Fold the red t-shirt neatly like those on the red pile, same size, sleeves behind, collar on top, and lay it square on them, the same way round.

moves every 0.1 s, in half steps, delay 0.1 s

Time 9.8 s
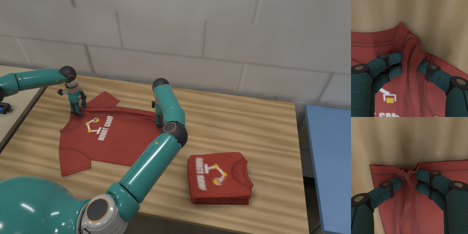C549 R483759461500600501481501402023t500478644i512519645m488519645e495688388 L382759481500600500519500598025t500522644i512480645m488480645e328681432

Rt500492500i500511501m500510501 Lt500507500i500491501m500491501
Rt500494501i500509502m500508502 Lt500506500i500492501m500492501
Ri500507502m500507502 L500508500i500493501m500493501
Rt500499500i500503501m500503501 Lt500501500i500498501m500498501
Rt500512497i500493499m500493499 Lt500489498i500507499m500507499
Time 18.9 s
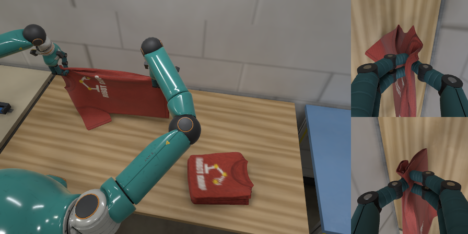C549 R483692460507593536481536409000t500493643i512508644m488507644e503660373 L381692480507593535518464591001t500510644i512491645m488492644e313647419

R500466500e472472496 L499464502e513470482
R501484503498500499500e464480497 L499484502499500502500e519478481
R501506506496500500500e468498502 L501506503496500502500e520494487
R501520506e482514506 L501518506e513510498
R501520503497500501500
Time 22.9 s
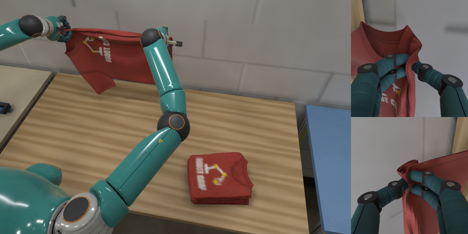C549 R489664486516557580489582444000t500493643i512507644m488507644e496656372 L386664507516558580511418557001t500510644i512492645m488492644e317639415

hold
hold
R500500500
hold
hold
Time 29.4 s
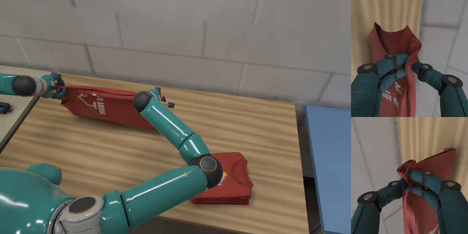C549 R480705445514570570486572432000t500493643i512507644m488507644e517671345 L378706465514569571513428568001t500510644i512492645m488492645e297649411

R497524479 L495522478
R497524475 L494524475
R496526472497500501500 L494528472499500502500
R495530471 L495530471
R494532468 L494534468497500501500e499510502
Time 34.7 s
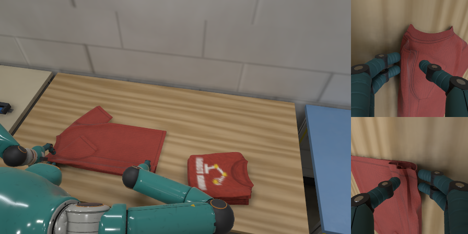C549 R469754387509587549483550415028t500476646i512522647m488522647e524685319 L367754408510587548517451585030t500525646i512477647m488477647e306666416

R500462500474500505500 L500464500474500505500e484434488
R502456508471500505500 L500456507470500507500
R502450515468500506500 L502450515470500507500
R506446525471500505500 L506446525471500505500
R505452529474500505500 L508452529472498504500
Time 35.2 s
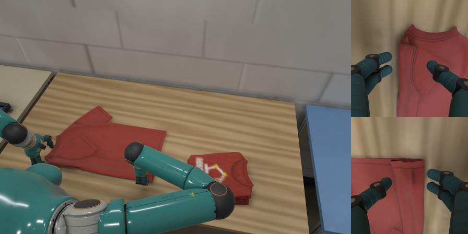C549 R469743388505597524481525405055t500463646i512535647m488536647e524675328 L366743408505597525519475595054t500536646i512465647m488465647e302649413

R502470520483500504500 L504470519482498503500
hold
L500500500
hold
R502500501m500499500 L501500503
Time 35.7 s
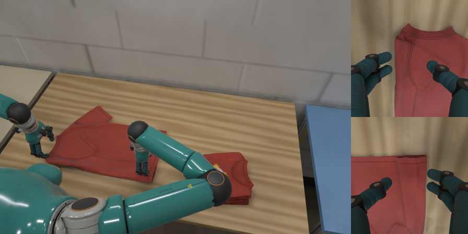C549 R470736391502599512480512403055t500463646i512535647m488536647e522673334 L367737411502599511519488598054t500536646i512465647m488464647e300643411

R503500511 L508500514
R504500524t500501500i500499500 L517500529e517496506
R505500534 L524498541e524496508
R506498539 L527498547e525500509
R507496542t500505499i500497500m500497500 L530498554
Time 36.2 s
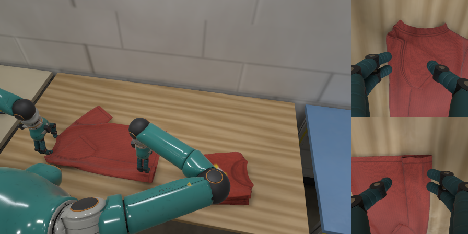C549 R470736396502599512480512403054t500464646i512535647m488535647e521674336 L371736417502599512519488598054t500536646i512465647m488464647e303642412

R507498545t500501500i500499500m500499500 L534498559t500499500i500501500m500501500
R509498550t500504499i500497499m500497499 L538496564
R511496554t500501500i500499500m500499500 L538496568
R510496556t500501500m500499500 L540496572
R509496557 L542496573t500499500i500501500m500501500
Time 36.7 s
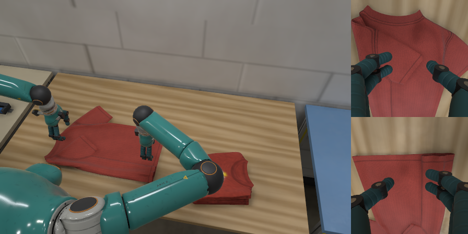C549 R473736409502599512480512403048t500467645i512533646m488533646e518675344 L380736434502599511519489598053t500536646i512465647m488465647e312645415

R510498556t500504500i500497500m500497500 L542498573
R512498557t500500501i500499500m500500501 L542498573e553514509
R510498556t500504500i500497500m500497500 L541496570
R508496555t500501500i500499500m500499500 L539494569
R509498550t500500499 L537496565
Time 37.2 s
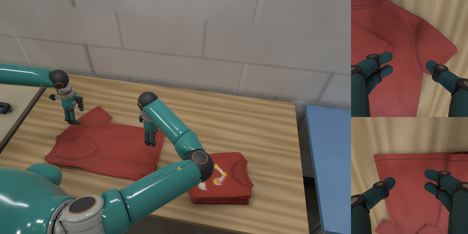C549 R475735424502599512480512403045t500469646i512531647m488532647e512677353 L391735453502599511519489598052t500535646i512466647m488466647e326650418

R508496547t500499500i500499500m500499500 L535498562t500499500i500501500
R509496543 L533498556m500501500
R508498540 L529498551
R507498535t500501500i500499500m500499500 L525498544
R504498528 L520498536
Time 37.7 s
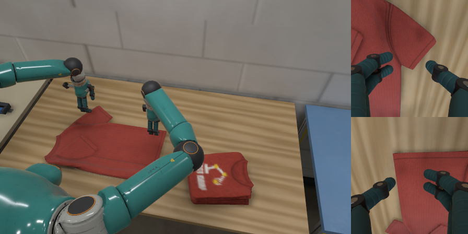C549 R478734437502599512480512403044t500469646i512530647m488530647e505677362 L401734469503599511519489598051t500534646i512466647m488466647e341657419

R502498515 L512498522
hold
L500498500502500501500
hold
R500502500
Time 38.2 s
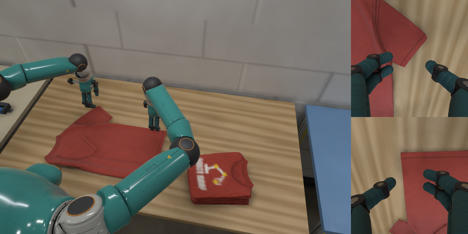C549 R478734441502599512480512403042t500470645i512529647m488529647e503677364 L404734474502599511519488598051t500534646i512466647m488466647e348660418

hold
hold
R500502500
hold
hold
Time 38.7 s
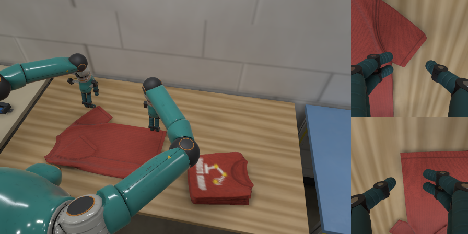C549 R478734441502599512480512403042t500470645i512529647m488529647e503677364 L403734474502599511519488598051t500534646i512466647m488466647e348660418

hold
R500512500498500499500 L500514500e496508507
R499536497496500500500e506542509 L498538499497500501500e487528520
R499556497494500501500e514574511 L499560497494500501500e478548536
R500556500e520582510 L501560498e470554540
R501542503e519572507 L501542503e469548535
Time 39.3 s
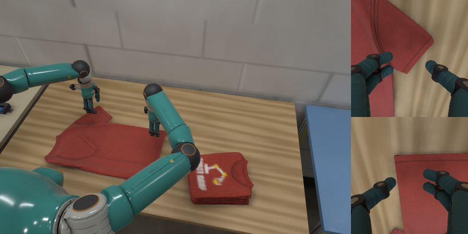C549 R478744440502600509480509402042t500470645i512529647m488529647e504686366 L403745474501600509519491598051t500534646i512466647m488466647e346667422

R501528503503500499500e517562506 L501526503503500499500e472544530
R501518503504500500500e516556508 L502518501504500498500e472544525
R501502503e513540506 L501500503e477532518
R501490503503500499500e505514503 L501486503503500499500e489512507
hold
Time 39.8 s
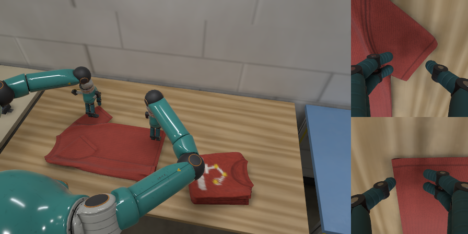C549 R478750441502599511480512403042t500470645i512529647m488529647e509703368 L403749474503599511519489598051t500534646i512466647m488466647e338679429

hold
R501510498498500499500
hold
R500504500 L499506502
R500510500497500501500 L499512502497502501500
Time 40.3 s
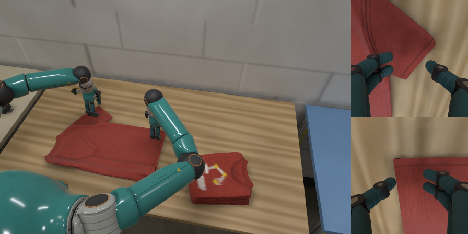C549 R478749441502599512480512403042t500470645i512529647m488529647e509703368 L403749474503599512519488598051t500534646i512466647m488466647e338679429

R501518503492500502500 L500518504493502503500
R501522506490500501500 L501522506492500502500
R502524504490498501500 L499524506490500501500
R502526504492498502500 L497526505489500503500
R501522503492500502500 L498524503492500502500
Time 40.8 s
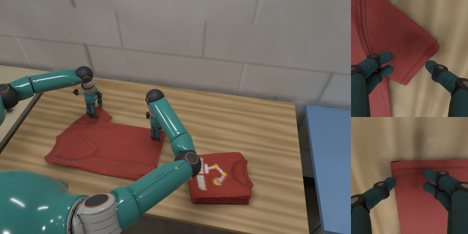C549 R479755442501600504481504402042t500470645i512529647m488529647e506704371 L403755476501600503519496598051t500534646i512466647m488466647e343683429

R501518503493500500500 L501520503494500501500
R501512503494500501500 L498514503496500502500
hold
R500502500
hold
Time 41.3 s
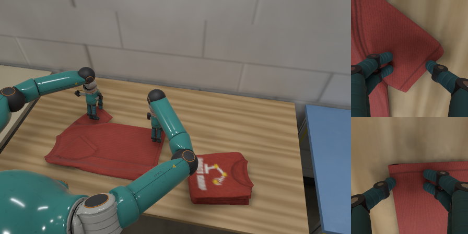C549 R479757442500600500481500402042t500470645i512529647m488529647e504705373 L403758476500600500520500598051t500534646i512466647m488466647e346686429

hold
R500502500 L500502500
R500504500 L500504500
R500508500 L500506500
R500508500 L500508500
R500508500 L500508500
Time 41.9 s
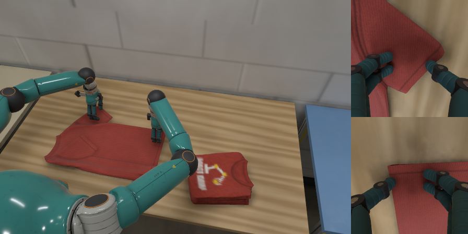C549 R479758442500600500481500402042t500470645i512529646m488529647e504706373 L403759476500600500520500598051t500534646i512466647m488466647e346686429

R500508500 L500508500
L500508500
L500508500
R500508500t500503500i500498500m500498500 Lt500496500i500503500m500503500
R501508498t500510498i500493499m500493499 L499508497t500489498i500508499m500508499
R500508496t500518495i500486497m500486497 Lt500480494i500515497m500515497
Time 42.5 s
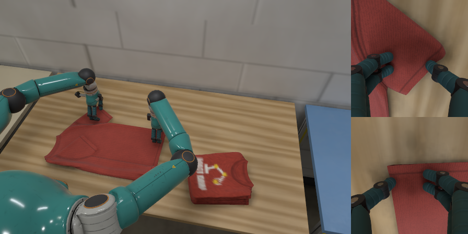C549 R479759442500600500481500402040t500471645i512528646m488528646e504706372 L403759476500600500520500598048t500533646i512468646m488468646e346687428

R500508496t500526490i500479494m500479494 L499508497t500472489i500523494m500523494
R499506497t500522491i500481495m500481495 L499506497t500476490i500521494m500520494
R499504497t500511496i500489497m500489497 L498504496t500488497i500512498m500512498
R500502496t500502500i500497500m500496500 L499500494t500501504i500503502m500503502
R500504496t500495504i500503502m500503502 L499502494t500505506i500498503m500499503
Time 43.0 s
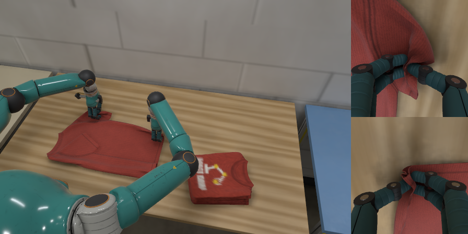C549 R479760441500600500481500402000t500494638i512510642m488510642e504706372 L403761475500600500520500598000t500505636i512490641m488489641e345687429

R500504496t500488506i500508504m500508504 L499506494t500506504m500498502
R499506494t500486506i500510504m500510504 L499508494t500508503i500494502m500494502
R499508494t500491504i500507504m500508504 L499508494t500510504i500492503m500492503
R499510494t500497502i500507504m500507504 L499510494t500510504i500491503m500491503
R499510494t500502500i500503502m500503502 L499510494t500507504i500494504m500494504
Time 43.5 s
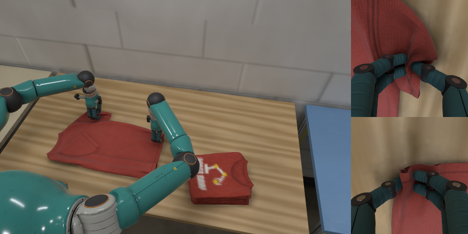C549 R478759440500600501481501402014t500482644i512514644m488513644e505706371 L402760473500600501520499598007t500513642i512488644m488488644e343686429

R499512494t500512496i500495499m500495499 L499510494t500503502i500497502m500497502
R499510494t500522490i500487495m500487495 L499510494t500494498i500504499m500504499
R499508494t500525487i500484493m500483493 L499510494t500484493i500511496m500511496
R499506497t500519489i500485494m500485494 L499508494t500476488i500517493m500517493
Rt500517491 L499506494t500480489i500516493m500516493
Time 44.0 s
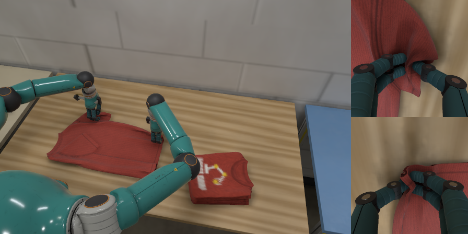C549 R478760438500600500481500402000t500493641i512508643m488508643e506707370 L402760472500600501520499598004t500510642i512489644m488489644e342686429

R501506498 Lt500483491i500514494m500514494
Rt500518490i500486494m500486494 L499504497498500499500m500514494
Rm500485494 L500506500i500514494
Ri500485494 L500508500t500482490m500515494
R500508500t500519489
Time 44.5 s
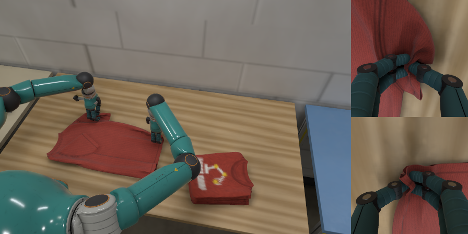C549 R478760438500600500481500402000t500493641i512507643m488507643e506707370 L402760471500600500520500598000t500506641i512493643m488492643e341686429

Rm500485493 Li500515494
hold
Ri500485493 Li500515493m500515493
Lt500481489
Lm500516493
hold
Rt500520489
Li500515493
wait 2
R502504501501500498500 L499494502502500501500
R502498501503502499500 L497480501504500500500
R503494499508502498500m500484493 L498466496508500498500
R502490497513500498500t500520488 L499458490511500497500i500516492
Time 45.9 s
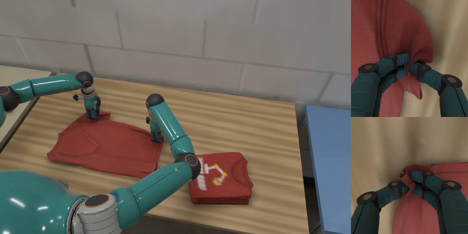C549 R478759438501600501480501402000t500493642i512507644m488507644e506707369 L401758471500600502520498598000t500506642i512494644m488493644e340685429

R500486496514500497500i500484492m500484492 L498458485514500497500
R498486496514500497500 L497462482514500497500
R499488494514500497500m500484492 L494466480513500498500
R500490493514500497500 L496468476513500498500t500480488
R500490493515500498500 L495468474514500497500
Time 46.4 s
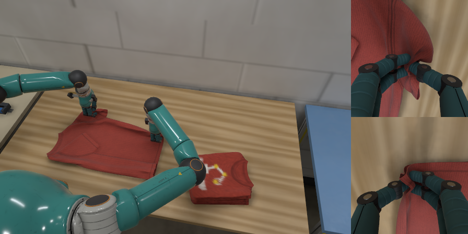C549 R478756437504599514481514403000t500493642i512507644m488506644e511706364 L401747468502599514519486597000t500506642i512494644m488493644e331677430

R498492492514500500500 L493472470514500497500
R498492492513500498500 L492474467514500497500
R498492492514500497500 L493478465513500498500
R499494490514500497500 L493482462513500498500
R499494490514500497500 L493484462514500497500m500516492
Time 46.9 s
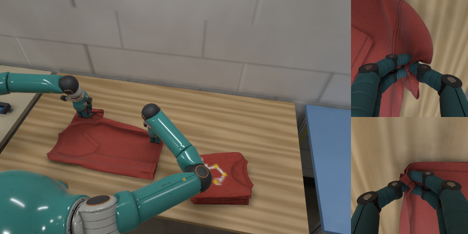C549 R478753436506596527481528406000t500493642i512507644m488506644e515706358 L399739460505596527519472594000t500506642i512494644m488493644e324670428

R497494489514500497500 L494488461514500497500
R496496491514500497500 L492492460513500498500
R499498490513500498500 L492496460513500498500
R499498490514500500500i500484493 L492500460514500497500e492492497
R497500489515500498500 L492504460514500497500e497490498
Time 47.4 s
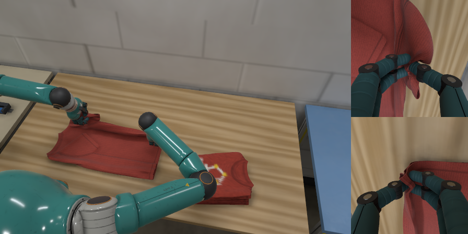C549 R478752433508592539482540410000t500493642i512507644m488506644e518706352 L397736449507591540518459590000t500506642i512494644m488493644e319667427

R497500489514500497500 L492506460514500497500e500500500
R498502492514500497500t500521488 L491510461513500498500e503508502
R498504492514500497500i500484492 L493514462513500498500e510512504
R499504490514500497500m500484492 L493516465514500497500e510510504
R499504490514500497500 L493520465514500497500
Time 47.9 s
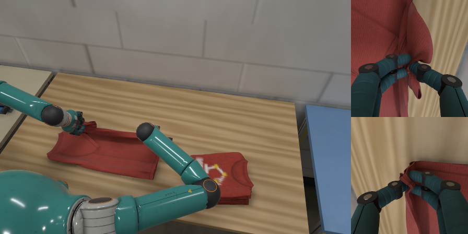C549 R477752431511585551483553417000t500493642i512507644m488506644e520707346 L395738439510585552517447583000t500506642i512494644m488493644e319668427

R498506492514500497500 L494526468513500498500
R498506492515500498500m500483492 L494530472513500498500
R499506494515500498500 L495528478514500497500
R499506494514500497500i500483492 L495530478515500498500
R499508494513500498500 L496532481515500498500
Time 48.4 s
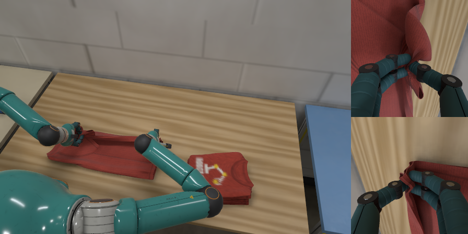C549 R477753429513577563485564425000t500493643i512507644m488506644e522709340 L394744431512577562515437576000t500506642i512494644m488493644e324674429

R499508494513500498500 L498532485514500497500e528534504
R501504498508500498500t500522487 L499520490
R500502500 L499508497
hold
hold
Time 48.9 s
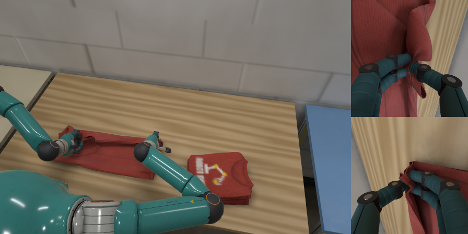C549 R477754428514571569486570430000t500493643i512506644m488506644e522712337 L393750428513571569514429569000t500506642i512494644m488493644e329681430

hold
Rm500483491
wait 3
R498506496 L499510494
R498512492 L498518492497500501500
R497512489503500499500 L498520492494500501500
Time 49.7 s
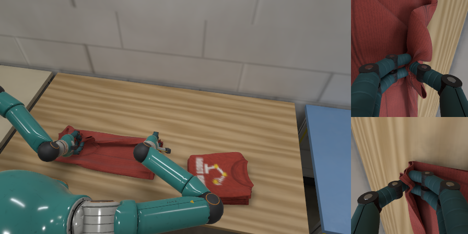C549 R476755428514571569486570430000t500493643i512506644m488506644e522712336 L393752427513571569514430570000t500506642i512494644m488493644e329682430

R499508490 L499514494494500501500
R499506490503500499500 L499510494494500501500
Lt500480489i500515493
R500500496497500501500t500514492i500490495m500490495 L499500497496500500500t500487493i500509496m500510496
R499496494t500502499i500500499m500500499 L499496497494500501500t500501500i500498500m500499500
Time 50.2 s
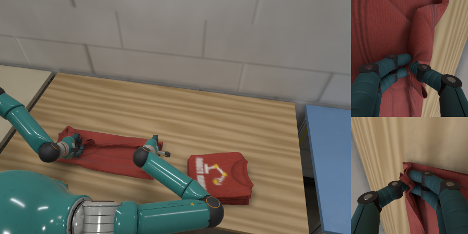C549 R476756426514570570487572432000t500493643i512506644m488506644e522713334 L392754426513574566515433573000t500506642i512494644m488493644e329684430

R499492494494500501500t500484502i500516502m500516502 L499492497494500501500t500518503i500482502m500483502
R499490494492500502500t500490503i500509502m500509502 L499492494492500502500t500511504i500489503m500490503
R499492494490500501500t500481502i500517502m500517502 L500494493490500501500t500518503i500483502m500483502
R497496493492500502500t500486501i500513501m500513501 L500496493492500502500t500512501i500488501m500488501
R499500494494500501500t500490500i500510500 Li500491500m500491500
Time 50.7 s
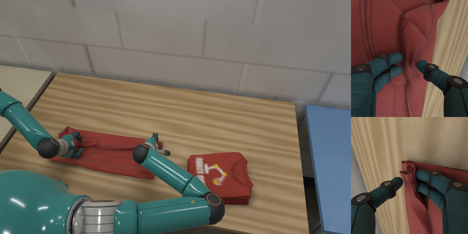C549 R476754424513574565486567427025t500478645i512520646m488520647e523710335 L392753424512579560515439578026t500522646i512479647m488479647e327681430

Ri500505500
Lt500501500
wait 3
R500498500
hold
hold
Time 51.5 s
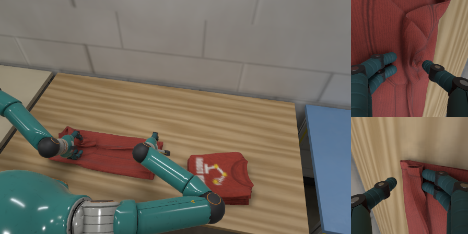C549 R475754423513576564485566426039t500471645i512528646m488528647e523710336 L392753424511580559516440578039t500529646i512472647m488472647e327681430

hold
R502500501486500503500 L500500507493500500500
R502502501472500506500 L499498516486500503500
R502500501465500507500 L499492525477500507500e472468496
R502500501465500507500 L502490527468500506500e468464494
R502500504465500507500 L503492530464500506500e472472492
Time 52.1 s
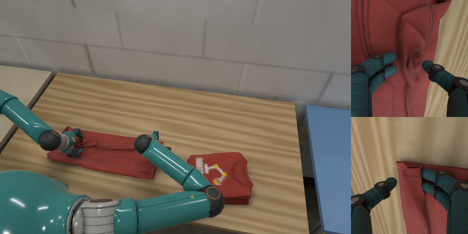C549 R476755423510586551483552416039t500471645i512528646m488528647e522707341 L392752427509586551517448584039t500529646i512472647m488472647e323677429

R501502506462500507500 L503496530464500508500
R503504507462500507500 L503502530464500508500
R503506507462500507500 L504508528464500506500
R503504507465500507500 L504510524464500506500
R503502507465500507500 L503512518465500507500
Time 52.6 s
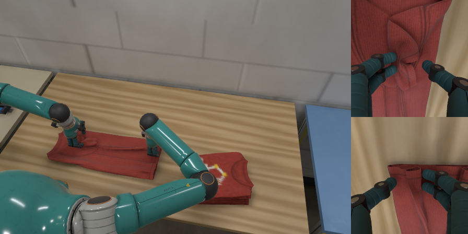C549 R476756424504598519481519404039t500471645i512528646m488528647e518705353 L393752434503598519519480596039t500529646i512472647m488472647e319674428

R503502507465500507500 L503512511467500508500
R501502503468500506500 L501510503470500507500
R499502497475500503500 L500508493476500504500
R499500494482500503500 L497504486485500502500
R497500489489500503500 L495502478490500501500
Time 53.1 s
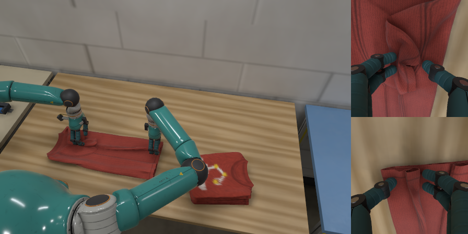C549 R477756424498599489480489403039t500471645i512528646m488528647e511705364 L393755435497599490519510598039t500529646i512472647m488472647e323678429

R498500485493500500500e503490499 L495502471494500501500
R497500482e509484494 L492502467
R496500481e512486489 L492500467
R497502479e512494489 L491500469
R497502482e510498487 L493500470e494494499
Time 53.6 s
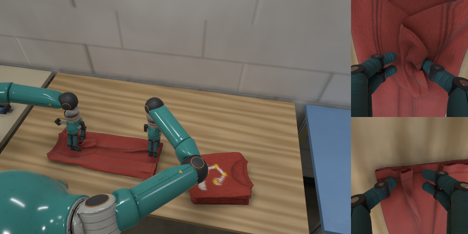C549 R476756420497598483480483404039t500471645i512528646m488528647e512702364 L392755427497599485520515597039t500529646i512472647m488472647e321679429

R497502482 L494502468e494492499
R496500481 L494500468
R496502481499500502500 L492502467497500501500
R496500481 L492502467
R497500482 L495502466
